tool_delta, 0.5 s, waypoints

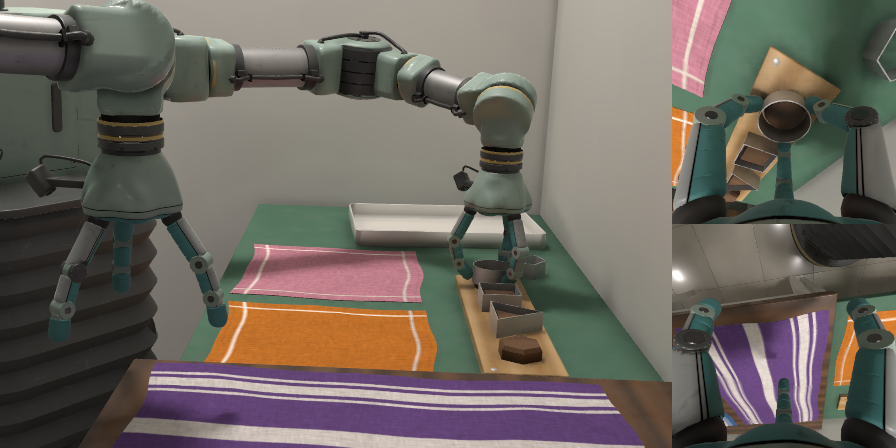R -182 301 871, 0 100 0, 64 0 77, 142, tips 0 -82 147, 71 41 147, -71 41 147. L 239 394 1339, 0 100 0, 53 0 85, 53, tips 0 35 146, 30 -17 146, -29 -17 146. Base. Camera 433, 1 24 97, 100 -3 0

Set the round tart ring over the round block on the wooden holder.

R500500500500500500500 L500500508500500500485t500494498i492504498m508504498 B500500500
